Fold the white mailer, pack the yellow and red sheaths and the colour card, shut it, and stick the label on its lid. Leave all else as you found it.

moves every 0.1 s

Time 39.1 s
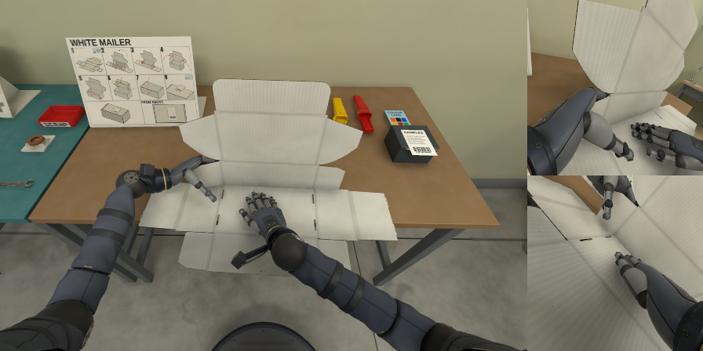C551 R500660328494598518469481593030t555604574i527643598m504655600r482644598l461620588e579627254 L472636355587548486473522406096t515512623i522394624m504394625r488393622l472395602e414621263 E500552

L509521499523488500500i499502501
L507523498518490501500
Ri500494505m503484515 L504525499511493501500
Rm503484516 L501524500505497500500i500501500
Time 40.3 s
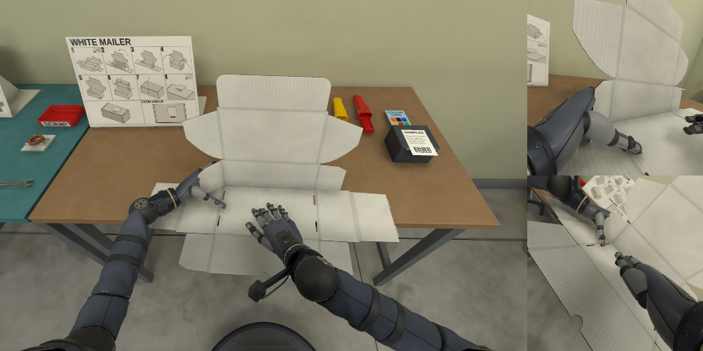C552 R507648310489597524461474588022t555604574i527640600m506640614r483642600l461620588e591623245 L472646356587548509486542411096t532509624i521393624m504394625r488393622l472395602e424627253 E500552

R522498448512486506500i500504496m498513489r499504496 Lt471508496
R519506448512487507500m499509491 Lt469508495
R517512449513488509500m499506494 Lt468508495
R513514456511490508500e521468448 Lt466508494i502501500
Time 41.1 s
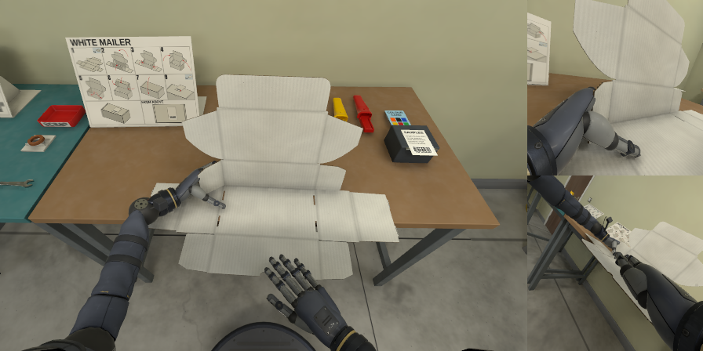C551 R517653279465583543448444565030t555604574i527643597m504654602r482645598l460621588e612602206 L472645356588547509487541410096t528511623i520394624m504394625r488393622l472395602e424627253 E500552

R506508484503497502500e496490477 Lt465508492
R505507486503497501500e502491491
R502504492502498501500e504495499 Lt461508490
Re502498500 Li503500500
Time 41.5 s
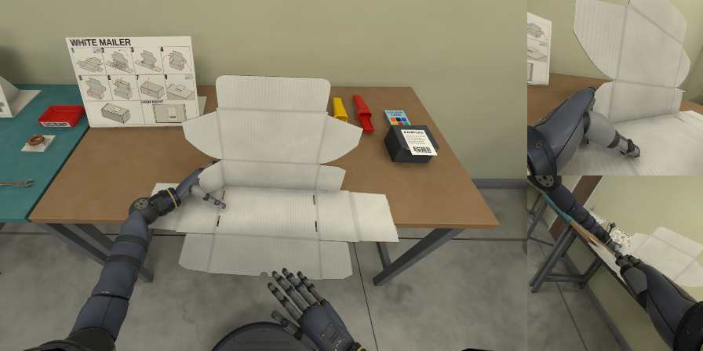C551 R518656274461581545447441561030t555604574i527643597m504653601r482645598l460621588e612598200 L472645356588547509487541410096t527512623i520394624m504394625r488393622l472395602e424627253 E500552

Rm500500501 Lt461509490
Lt462509490
Rl500499501
Rl500502497
R500500502m500500499 Lt462509489
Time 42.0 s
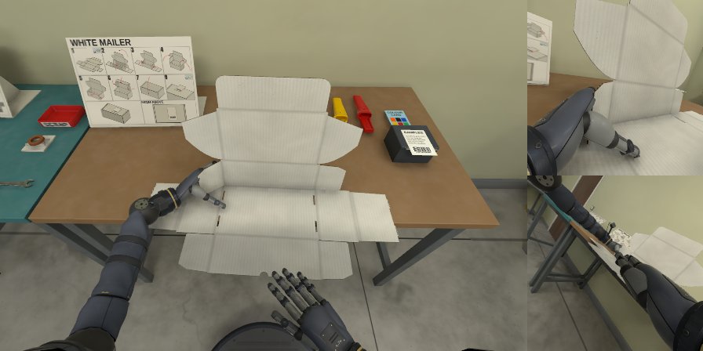C551 R518656274462581545447441561030t555604574i527643597m504654602r482645598l461619590e612599200 L472645356588547509488541410096t526512623i521395624m504394625r488393622l472395602e424627253 E500552

R500500503 Lt462510489
Rm500500499
hold
hold
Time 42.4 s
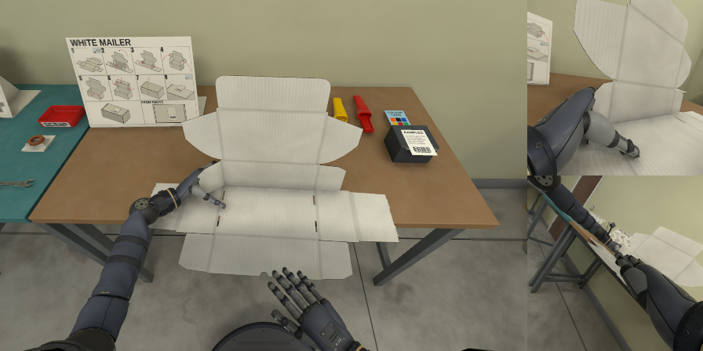C551 R518656274462581545447441561030t555604574i527643597m504653601r482645598l461621588e612599200 L473645356588547509488541410096t526512623i521395624m504394625r488393622l472395602e424627253 E500552

R499521495502500502500 Lt462511489
R498540490504500504500 Li503498499
R499545496504499504500
R498540507 Lt465512489
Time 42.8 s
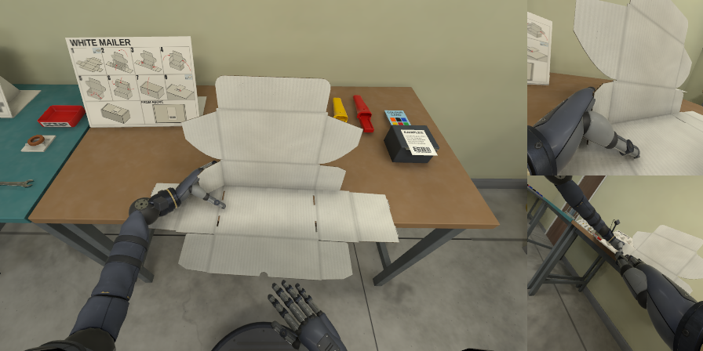C551 R517671272458576549449436557030t555604574i527643597m504653601r482645598l461621588e613604212 L472645356588547509488541410096t526512623i521395624m504394625r488393622l472395602e424627253 E500552

R494520523e488516511 Lt462511489
R492497533498500499500
R495476527496500497500m500499501
R499463515496500496500m500500501
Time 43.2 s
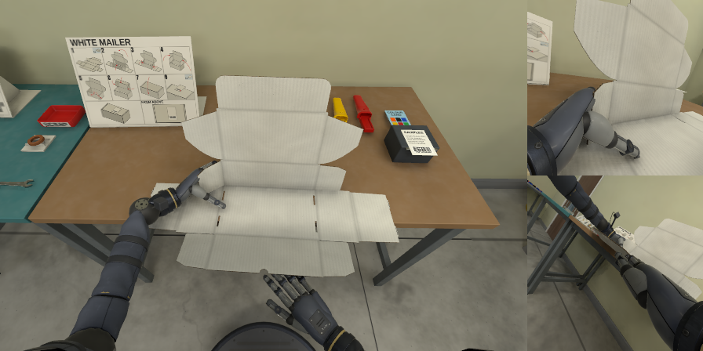C552 R515668283460580545447439560028t555604574i527643597m505651604r483644599l461621588e609608212 L472645356588547509488541410096t526513623i521395625m504394625r488393622l472395602e424627253 E500552

R501466509496500497500
R498473510t500501500m500502498r500501498 Li503497498
R500480510499500498500r499502497e429503441
R503484510499500497500r500504495e435502458 Li503496498
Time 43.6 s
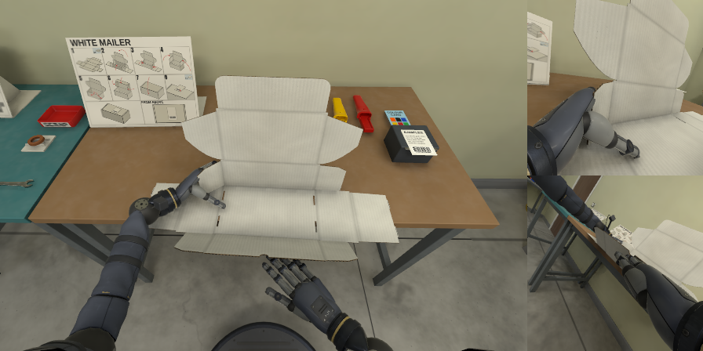C551 R516658286462583542445444562028t556604574i527643597m505651604r483639603l461620589e588608188 L473645357588547509488541410096t526512623i521395624m504394625r488393622l472395602e424627253 E500552

R504485510498501497500m499503496r499505494l499503496
R503482516497501497500t501499500m499503496r499506493l499503495e468507495 Li502495498
R504476528495500496500m499503497r498507492l498504494e475518512
R505475540494501495500t500500501m500501499r498508492l498504493e483528531 Li502495498
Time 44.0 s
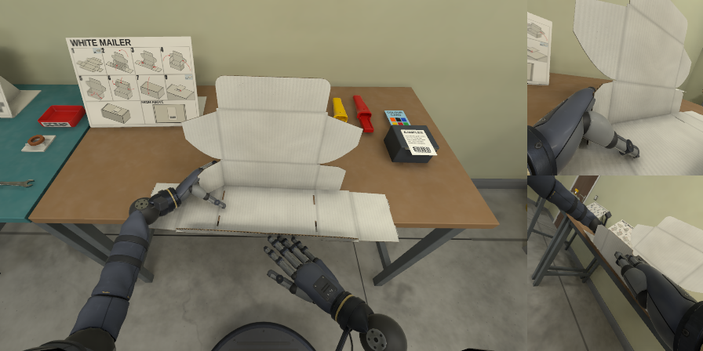C551 R518649294467587536442451565031t556604574i527643597m504655600r485641601l461621588e571612186 L473645357588547509488541410096t526512623i522393624m504394625r488393622l472395602e424627253 E500552

R506483548493502493500m500499501r497508492l498504493e484534546 Li502496498
R506495550492501493500m500498502r496506493l499502496e483534555
R505509549491501493500r495505494l500499500e485529557
R504514539493501494500r494503496 Lt462512488
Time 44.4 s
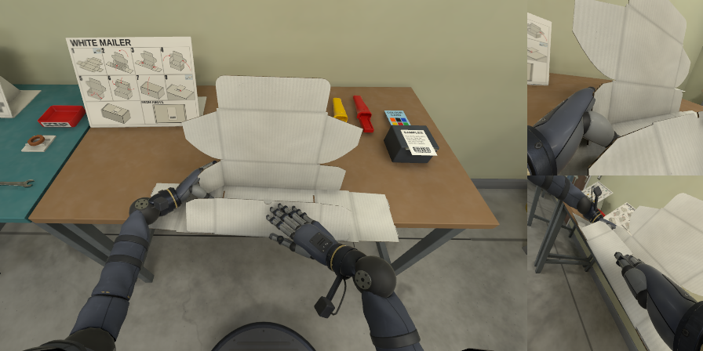C551 R520648311476593527438464570029t556604575i527643597m504653602r484648593l460621587e565625207 L473645357588547509487541410096t526512623i522392623m504394625r488393622l472395602e424627253 E500552

R502508521496501497500r495502497l500502498
R499500498500501500500l498503496 Lt463511489i501498499
R497492477504500504500r497499501l497503495 Lt465511489
R495491461506500507500e512478451
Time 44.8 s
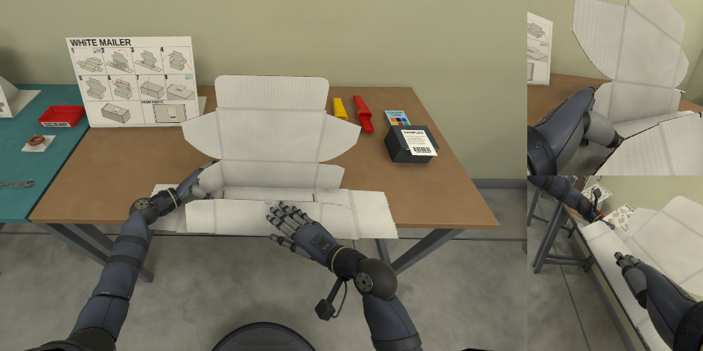C552 R520647308475592530439461569029t555604575i527643597m504653602r480649592l460622587e565625205 L473645356588547510488541410096t526512623i521392623m504394625r488393622l472395602e425627253 E500552

R494498453506500507500r499499501l500500499e519469445 Lt466511490
R499504454504499505500r500499501e526466453 Lt465510490i502499499
R510505460500497500500r500499501l500500499e528468466 Lt466510490
R523502468496495496500r501501499l500501499e529473479
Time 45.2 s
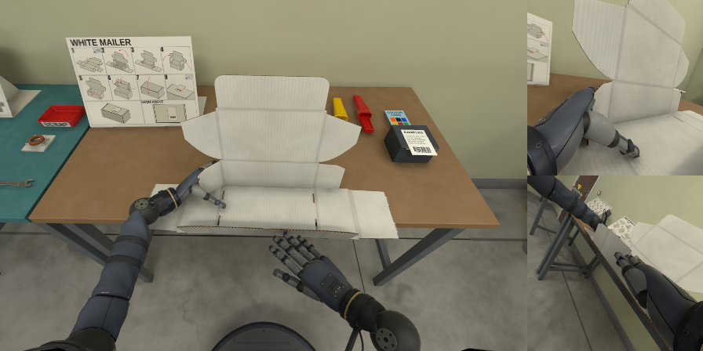C551 R522647289471590533438456565029t555604575i527643597m504653602r480645597l461619589e575611185 L473645357588547510488541410096t526512623i521392623m504394625r488393622l472395602e425627253 E500552

R534499476492493492500r502501498l500501499e534480492 Lt467510491
R540497481489491489500l499503497e540483501 Li503499499
R543496482488491489500r501500500e542481505
R535496486490493491500r501499502l499502497e535483505 Lt468510491
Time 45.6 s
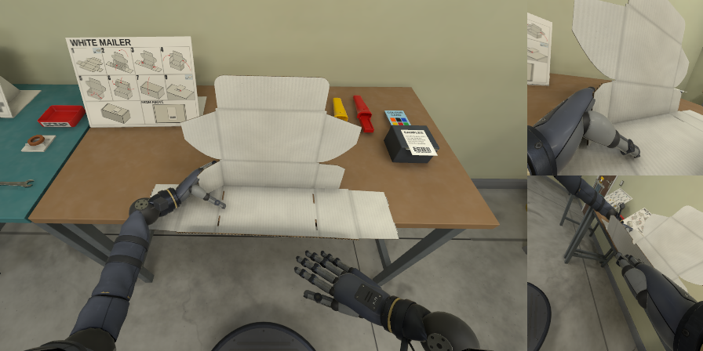C551 R540646279481597516425475562029t555604575i527643597m504653602r482647595l460621587e592602184 L472645356588547510488542410096t527512623i522392623m504394625r488393622l472395602e424627253 E500552

R517498494l500502497e518492504 Lt468509492
R503500500
R499501501r500501499
Lt469509492
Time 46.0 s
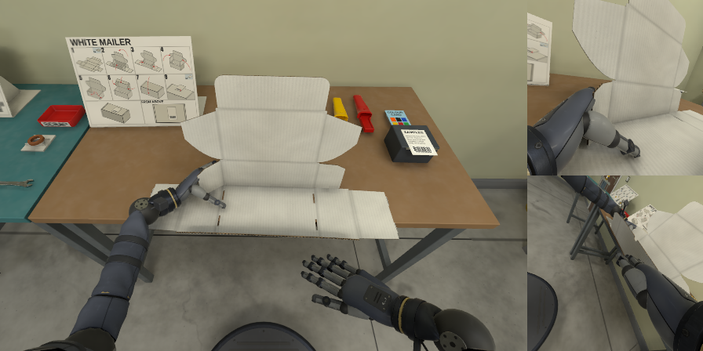C551 R543645278483598513424479561029t555604575i527643597m504653602r483645597l461621588e596599184 L473645356588547510488542410096t527512623i522392623m504394625r488393622l472395602e425627253 E500552

R506498502493501502500 Li501499499
R517492505479504507500
R526487507468507511500e532507540 Lt470510492
R530486507464508512500e535502543
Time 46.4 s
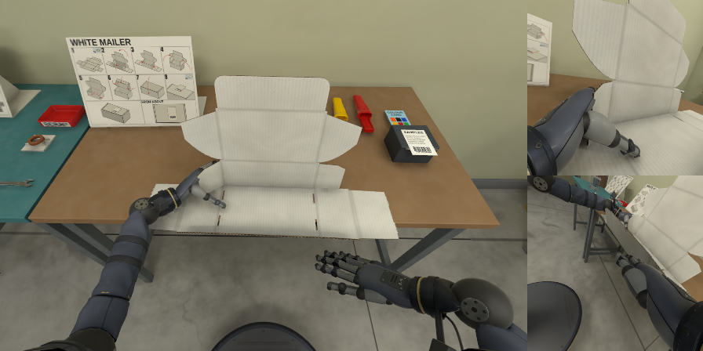C551 R550641278471594481430493571029t555604575i527643597m504653602r482647596l461621588e604601194 L473645356588547510487542410096t527512623i521392623m504394625r488393622l472395602e425627253 E500552

R530486507464508512500e532498541
R529486507464508512500e527496537 Lt470509493i501499499
R526488506467507511500e522494531 Lt471509493
R521491504474505509500e533473528
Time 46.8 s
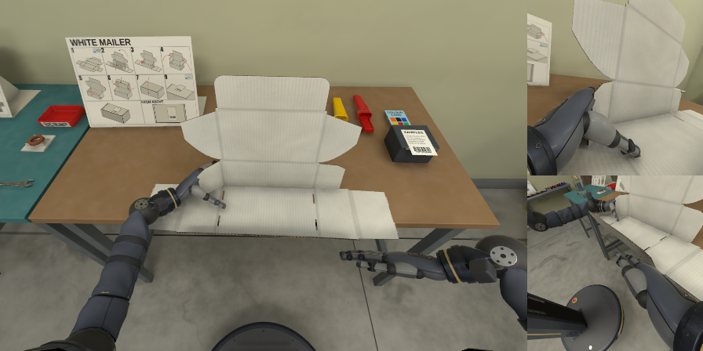C551 R562635278452568444438519576029t555604575i527643597m504653602r482647596l461621588e616600210 L472645356588547510487542410096t528512623i521392623m504394625r488393622l472395602e424627253 E500552

R517493503478504507500e545450529 Lt472510493
R515495503479504507500e539450531 Lt473510493
R511501507480505507500e524467533
R506508512481505507500e514482535 Lt473510494
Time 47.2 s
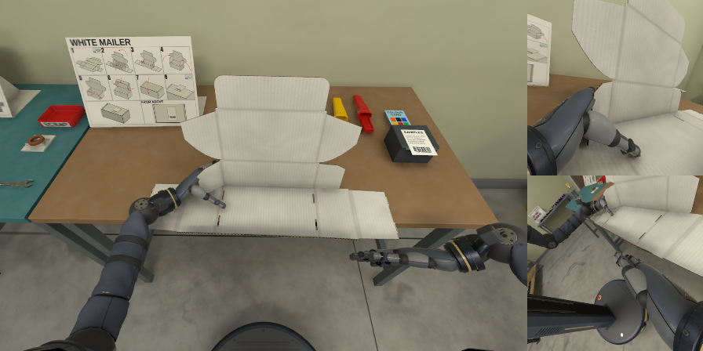C551 R567633279443542429439536571029t555604575i527643597m504653602r482647596l461621588e632581223 L472645356588547510487542410096t528512623i521392623m504394625r488393622l472395602e424627253 E500552

R498515516488503504500e504499532 Lt474510494
R491519519496501501500e498510525 Lt474510494
R493506520e501500524 Lt475510494
R499489522e506485524
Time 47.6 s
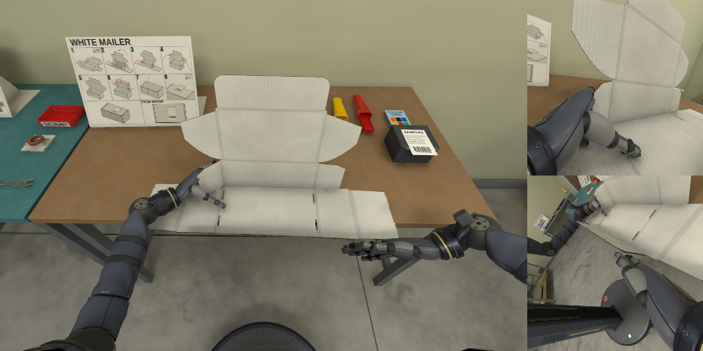C552 R565636287441535427439540569029t555604575i527643597m504653602r482647596l461621588e633582236 L472645356587548510487542410096t529512623i521392623m504394625r488393622l472395602e424627253 E500552

R499480522e508476525 Lt474510494
R495479521e508473526 Lt472510494
R491481518e506474524
R488485514i501501499e503479521
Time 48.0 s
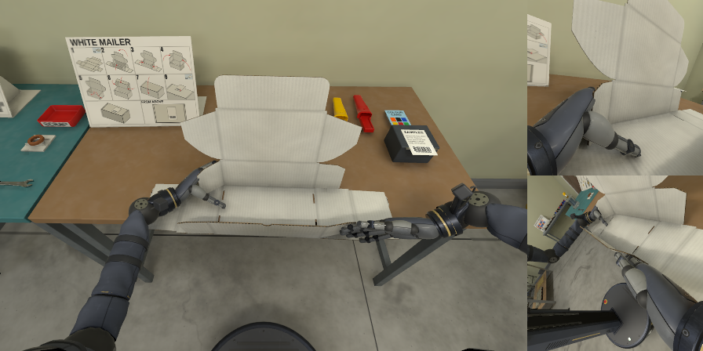C552 R563628295441535428439540569029t555604575i526643598m504653602r482647596l461621588e636571247 L472645356587548510487542410096t528512623i521392623m504394625r488393622l472395602e424627253 E500552

R487488511i501501498e501482520 Lt470509493
R485490511m501501499e500483520 Lt468509493i500499499
R482492510500500500500e498485522
R479494509500499500500m502502498e497485523 Lt466509492
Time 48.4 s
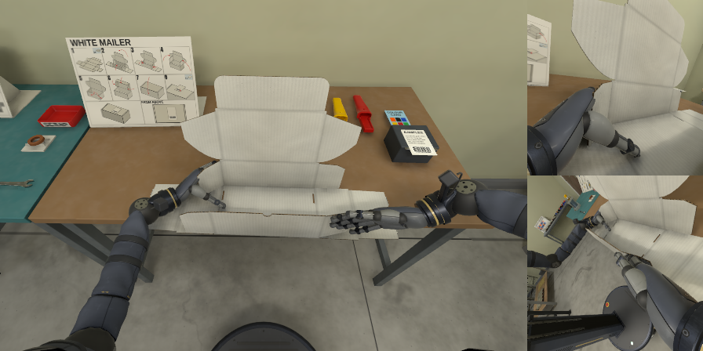C551 R556624299441535427439540569028t555604575i527643596m503651605r482646596l461621588e636564256 L472645357588547510487542410096t527512623i520392623m504394625r488393622l472395602e424627253 E500552

R476498508501497500500m502503497r500499501e494489527
R471503507501492500500i500500501m502504496e489499533 Lt466508492i502499499
R469510503500488500500m502504495r500501499e484507537
R472518498500486500500r500501498 Lt466508492
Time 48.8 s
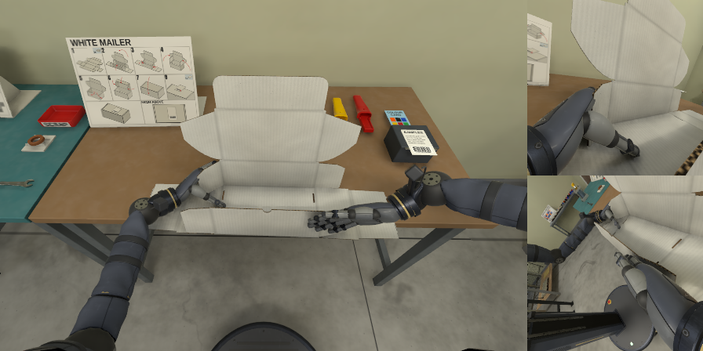C551 R544626300451535420431540560030t555604575i527644597m506653602r482644599l461621588e632562270 L472645356588547510487542410096t527511623i520393623m504394625r488393622l472395602e424627253 E500552

R480519497501487500500m500502497r500501498 Li503499499
R490512498r500500499
R500504511500501500500m499500500r500502497
R509500532500507500500m499499502 Lt465508492
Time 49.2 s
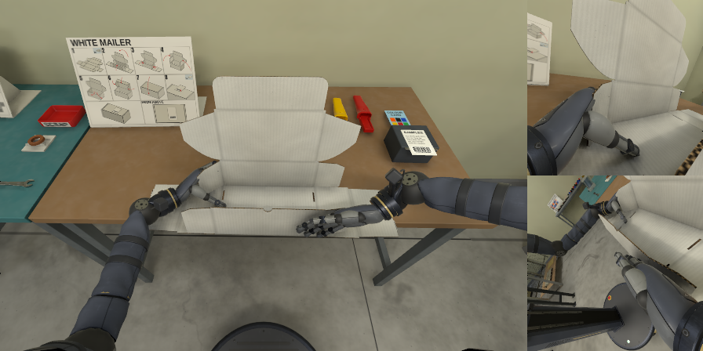C551 R542630301456535417427540556030t555604575i527644597m505655600r484642600l461621588e628566277 L473645357588547510488542410096t527510624i521392623m504394625r488393622l472395602e425627253 E500552

R520499543500511500500 Lt465509491
R532498538500513500500r498503496
R543499527500513500500m499499500r498504495 Lt464511490
R550500519500512500500m499499500r497505495
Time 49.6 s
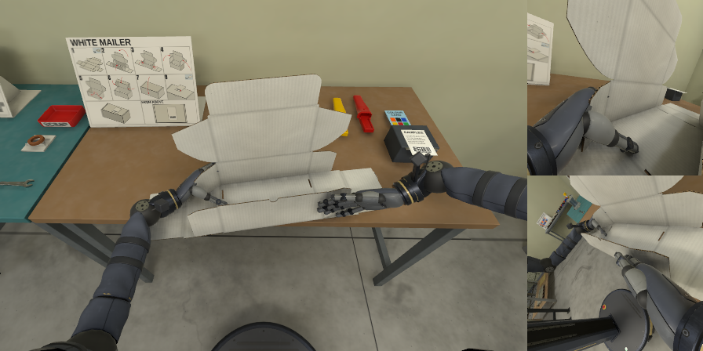C551 R556629314443534426437540567027t555604575i527643597m506648608r483643598l461621588e629565274 L473645356588546511489542410096t526506625i521393624m504394625r488393622l472395602e425628253 E500552

R553501514501510500500m498502498 Lt464513489i503498499
R553502512501508499500m498505495 Lt464514489
R542502509500505500500m499505494 Lt465514489
R521502505i500501499r501499501 Li502497498
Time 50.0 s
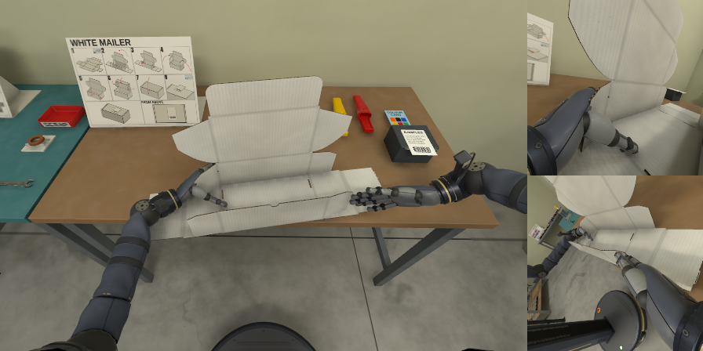C551 R575629318436535432444539573028t555604575i527643598m504652604r481647595l461621587e632563268 L473645356588546510489542410096t526506625i522393624m504394625r488393622l472395602e425628253 E500552

R505502502500501500500i500500499m500505494r501498502 Lt466515489
R500501501i500500499m500502498
Rm501500500 Li502497498
Lt467516489i502497498
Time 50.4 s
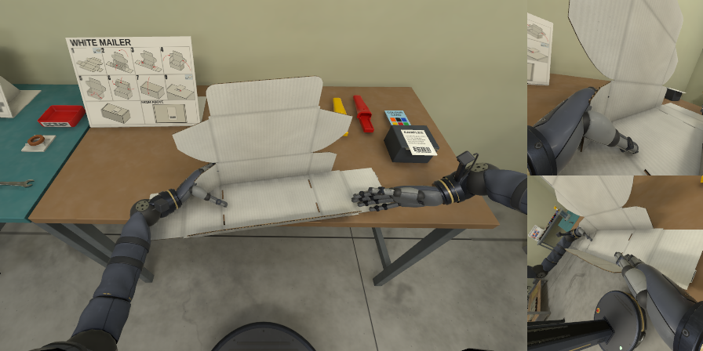C551 R575629318435535432445539573030t555604575i527643597m504654601r482645597l461621587e633563267 L473645356588546510489542410096t526507625i522393624m504394625r488393622l472395602e425628253 E500552

hold
Rm500500501 Lt468516489
R502500505499500499500 Lt468517490
R509495520499499495500 Lt469517490
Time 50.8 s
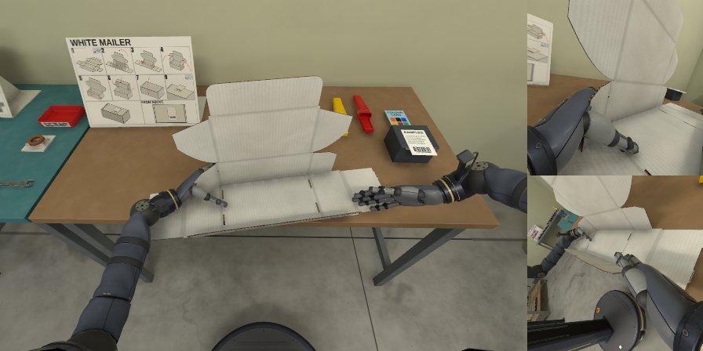C551 R576629319436536432445541573030t555604575i527643596m504654602r482645597l461621587e633563268 L473645356588546511489542410096t527507625i522393624m504394625r488393622l472395602e425628253 E500552

R517490536499497491500m500500499 Li501496498
R520488543499497490500m500499500 Lt469518490
R517489543499498490500 Lt468518489i501496498
R504496543499502491500 Lt466518489
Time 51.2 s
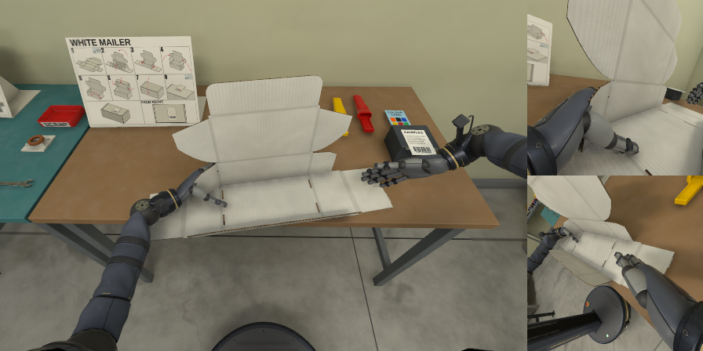C551 R585624337443544430450549571029t555604575i527643596m504653602r482645597l461622587e627562280 L473645356588547510488543410096t527507624i521392623m504394625r488393622l472395602e425628253 E500552

R490503544499506492500 Lt465519488
R481508543498509494500e475500531 Lt465519487
R478510541499510495500e474493531 Lt464519487
R480514534500509495500e476494526 Lt463519486
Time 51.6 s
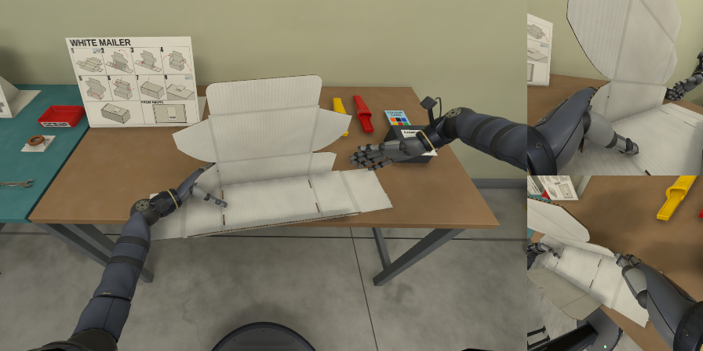C552 R577627355439548437464555576029t555604575i527643596m504653602r482645597l461622587e616562294 L473645356588546510488542410096t526508624i521392623m504394625r488393622l472395602e425627253 E500552

R486517525500507496500e479501520 Lt462519486
R492519513500504498500
R497518505
R500511501 Lt462518486
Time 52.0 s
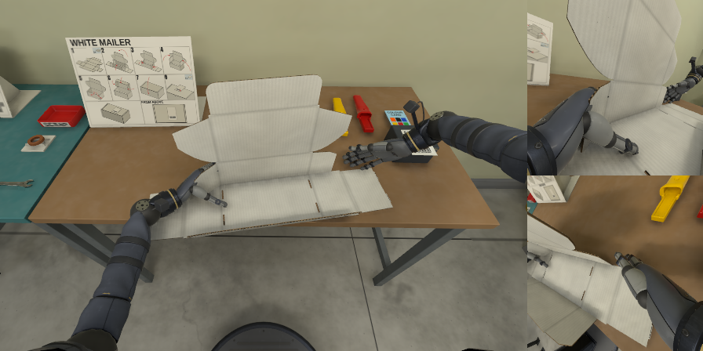C551 R574634361437549440469555578029t555604575i527643596m504653602r484645597l461622587e609564300 L473645356588546511489542410096t526508624i521392623m504394625r488393622l472395602e425628253 E500552

hold
Rr498500500
hold
R500503500r497500500
R501502494 Lt463518486i502497498
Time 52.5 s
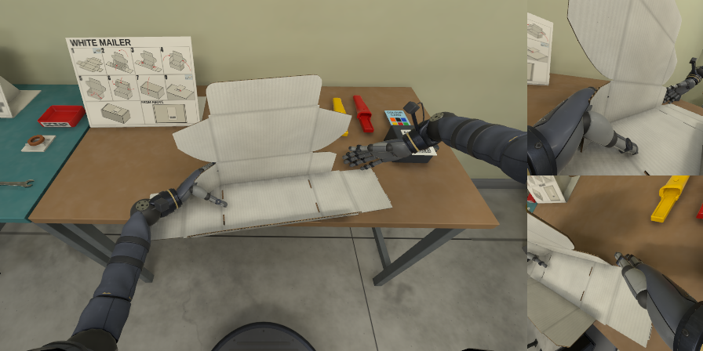C551 R574635360437550441470554578029t555604575i527643596m504653602r485645597l461622587e609564300 L473645356588546510489542410096t525508624i521392623m504394625r488393622l472395602e425628253 E500552

R502502488498501500500r496500500 Lt463517486
R503502484l499501499
R504502482498501500500r495499501l499501498 Li502497498
R504502481e515489486 Lt464516487i502497498
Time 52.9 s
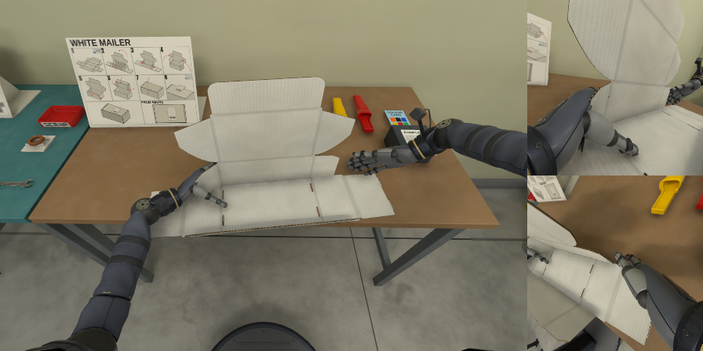C551 R575635353436550442471554579029t555604575i527643596m504653602r484646596l461623586e615562294 L473645356588546509488542410096t525509624i522392623m504394625r488393622l472395602e425627253 E500552

R504502481498502500500r495498502e515489486 Lt466515488i502497498
R504502481r494498502e514490486 Li501497498
R503502481498502500500r494497503e513490486 Li501497498
R503502481e512490485 Lt466514489i500497498
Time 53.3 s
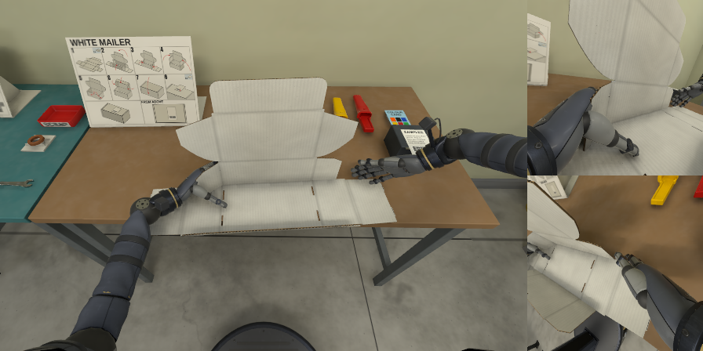C551 R577634346435550443472554579029t555604575i527643596m504653602r483647595l461621588e622556288 L473644356588547509487542410096t526510624i522392623m504394625r488393622l472395602e424627253 E500552

R503502482r494496504e510492487 Lt466513489i500497498
R502503489498501499500 Li500497498
Rr494496504 Lt466511490
R500502499 Li500498498
Rr494496504
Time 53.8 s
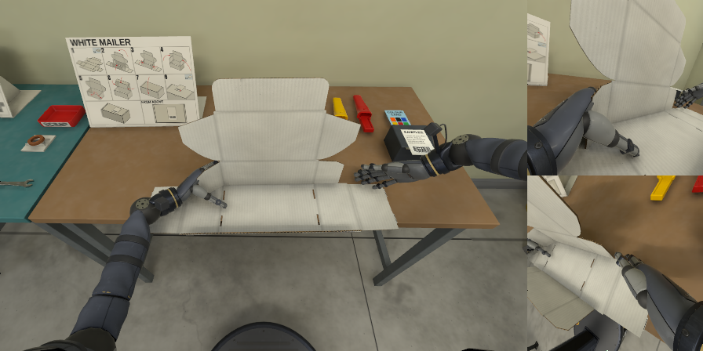C551 R578634342434550444473554580029t555604575i527643596m504653602r483645597l460621588e625554284 L473644356588547509487542410096t526511624i522392623m504394625r488393622l472395602e424627253 E500552

R500503498
R501504494497499500500
R502504489497498500500 Li500497498
R502504486497497500500 Lt467510491
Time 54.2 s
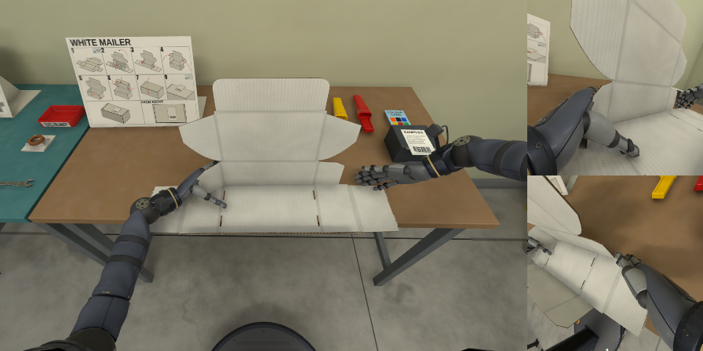C551 R578634340435550443472554579029t555604575i527643596m504653602r483646596l460621588e626554283 L473645356588547509487542410096t526511624i521393624m504394625r488393622l472395602e424627253 E500552

R503504487497496500500
R502504491r494496505 Lt467510491
Rr494495505
Rr494494506 Lt468510491
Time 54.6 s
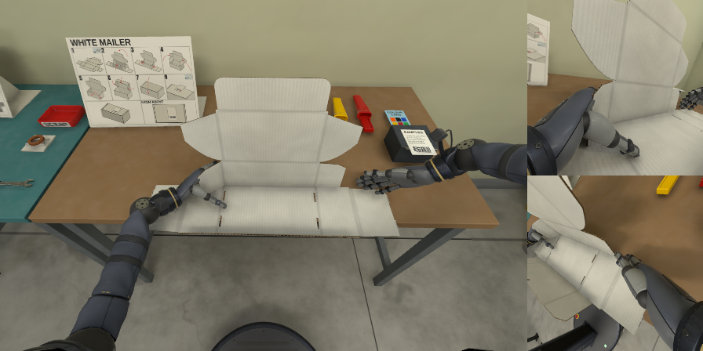C551 R579635336437551441469554579029t555604575i527643596m504653602r483646596l460621588e627554282 L473645356588547509487542410096t526511623i521393624m504394625r488393622l472395602e424627253 E500552

hold
R499502498r493494506 Li501496498
R499490496
R500477492497499501500e506482492
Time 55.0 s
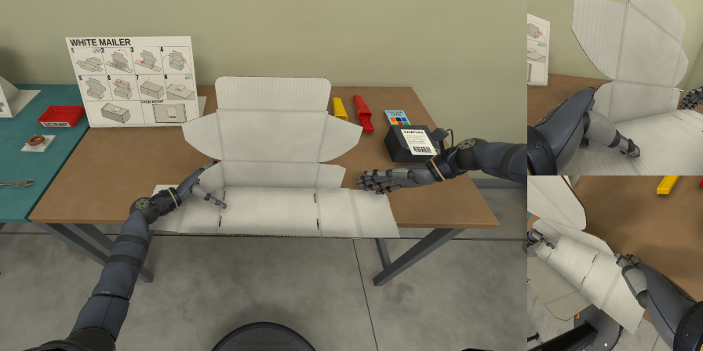C551 R579633335437550440469554578029t555604575i527643596m504653602r479643600l460621588e627553280 L473645356588548509486542410096t527512623i521392623m504394625r488393622l472395602e424627253 E500552

R502478476499497504500e513485480 Lt468510492
R504487458500495508500r503502498e519494466
R506495448501494510500r505504496 Lt469510492
R507497447501493511500r506504496 Lt469510492
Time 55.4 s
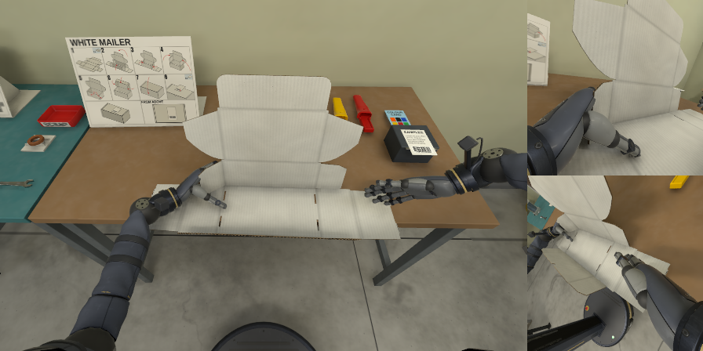C551 R581626319436544437459550577029t555604575i527643596m504653602r479642600l460621588e634549267 L473645356587548509487542410096t528512623i521392623m504394625r488393622l472395602e424627253 E500552

R506499446501493511500
R504500447501493511500e509508459
R499504448501492508500e507507464 Lt470510493
R492508451500492505500 Li501497498
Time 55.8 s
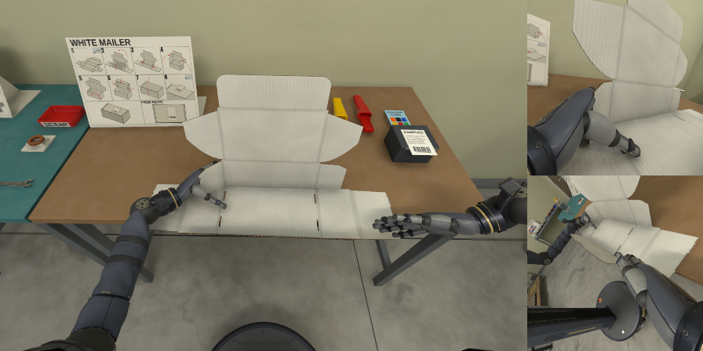C551 R582626294438537431444541572029t555604575i527643596m504653602r482644598l460621588e639552249 L473645356588548509487542410096t528512623i521392623m504394625r488393622l472395602e424627253 E500552

R478511464500494503500 Lt471509493i501497498
R467513479500496501500 Lt471510493i501497498
R467515498499497500500 Li501498498
R474516515 Lt470510493
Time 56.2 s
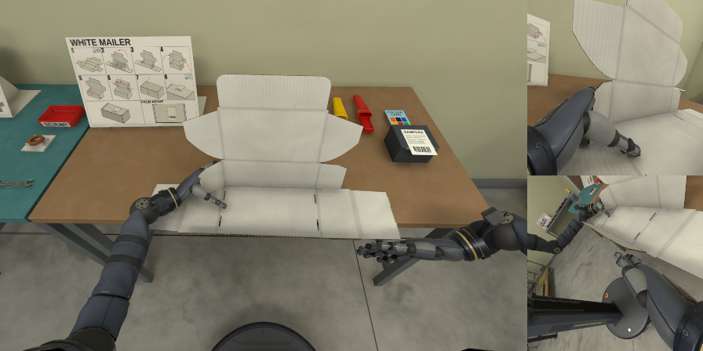C551 R571631284442535426438540568029t555604575i527643596m504653602r483644598l460621588e639554250 L473645356587548509486542410096t528511623i521392623m504394625r488393622l472395602e424627253 E500552

R488508527
R499497532
R500491533
R496489533
